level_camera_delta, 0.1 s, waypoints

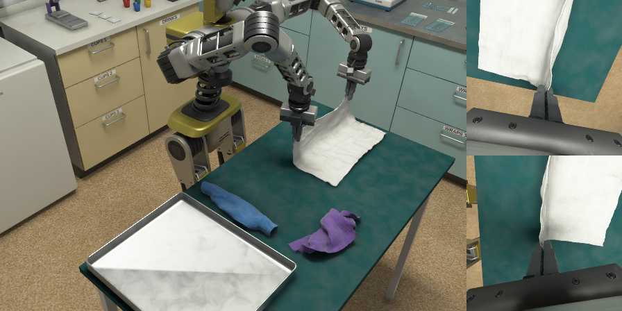R 218 891 1241, 4 100 6, 95 -2 -32, 2. L 444 892 1507, -5 100 -5, -76 -1 65, 2. Base. Camera 1003, 0 62 79, 100 -1 0

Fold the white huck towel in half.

R521494485503508504501 L522494484500500499501 B500500500
